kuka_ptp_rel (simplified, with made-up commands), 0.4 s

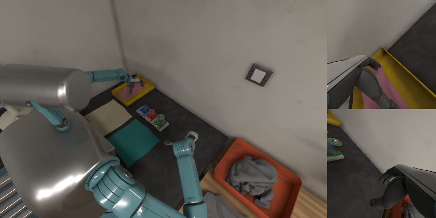R joints 26 62 -24 133 37 -73 45, 460 -280 152, 13 2 -99, 99 11 14, 58, tips 15 10 125, 21 83 126, 4 83 125. L joints 75 45 -84 61 69 -38 19, 647 359 39, 0 0 -100, -100 8 0, 96, tips 15 18 119, 21 -106 123, 4 -108 124. Torso joints 306. Base. Camera 68 -423 903, 49 42 -76, 65 -76 1

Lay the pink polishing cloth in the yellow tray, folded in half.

R: GRIP(57.7)
L: PTP_REL {A1 -0.59, A2 -0.48, A3 0.02, A4 -0.77, A5 -0.07, A6 0.65, A7 -0.18}
L: SET_thumb({thumb_x 0.0, thumb_y -4.6, thumb_z 0.6})
L: SET_index({index_x 0.0, index_y 1.6, index_z 0.4})
L: SET_middle({middle_x 0.0, middle_y 1.4, middle_z 0.2})
